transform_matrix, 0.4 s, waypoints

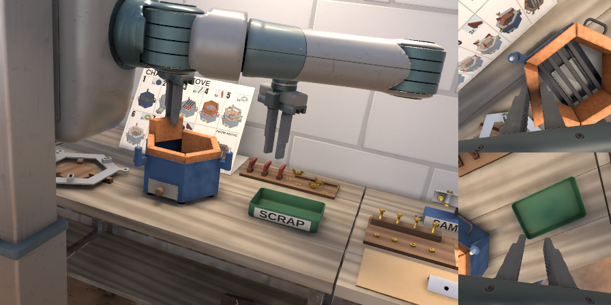R 453 -351 187, 0 0 -100, -51 -86 0, 32. L 529 -10 186, 1 2 -100, -50 -86 -2, 19. Base. Camera -647 -620 589, 88 31 -35, 37 -92 11
right matrix: 0.863 -0.506 0.001 0.453 -0.506 -0.863 0.002 -0.351 -0.001 -0.002 -1.000 0.187; gripper: 0.032
left matrix: 0.865 -0.502 0.006 0.529 -0.502 -0.865 0.018 -0.010 -0.004 -0.019 -1.000 0.186; gripper: 0.019
base: 0.000 0.000 0.000

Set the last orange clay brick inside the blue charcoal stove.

right matrix: 0.863 -0.506 0.000 0.453 -0.506 -0.863 0.002 -0.351 -0.001 -0.002 -1.000 0.187
left matrix: 0.865 -0.502 0.003 0.530 -0.502 -0.865 0.018 -0.008 -0.006 -0.017 -1.000 0.145; gripper: 0.000
